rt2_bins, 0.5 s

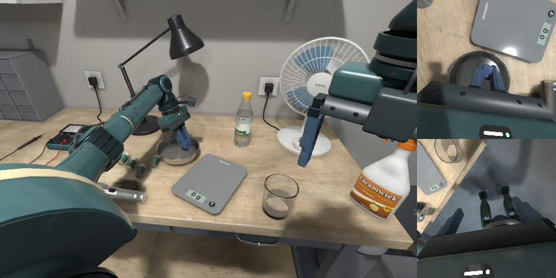R 350 43 319, 0 0 -100, 0 -100 0, 110. L 505 514 72, 8 -39 -92, -98 -22 1, 16. Camera 97 58 494, 63 54 -55, 65 -76 0

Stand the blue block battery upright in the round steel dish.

0 128 128 128 128 128 128 0 127 128 107 128 128 128 255
